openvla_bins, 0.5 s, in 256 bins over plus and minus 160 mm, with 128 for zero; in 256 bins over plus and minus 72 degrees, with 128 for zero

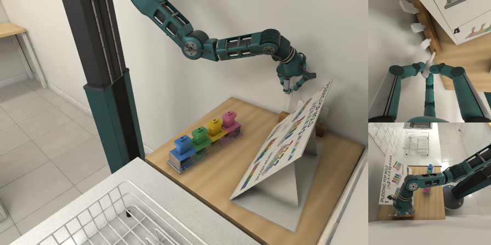R 411 -131 952, 28 61 74, -96 16 24, 14, tips 0 -19 152, 8 4 147, -15 9 152. Base. Camera 1549, -5 -81 -59

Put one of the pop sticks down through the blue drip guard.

72 125 95 91 86 75 0 128 128 128 128 128 128 128 128 128 128 128 128
